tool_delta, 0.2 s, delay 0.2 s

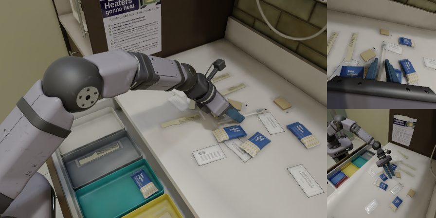R 240 594 559, 69 70 18, 36 -12 -92, 27. Camera 1514, 0 71 70, 100 -1 0

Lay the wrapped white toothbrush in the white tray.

R512502486500500500497
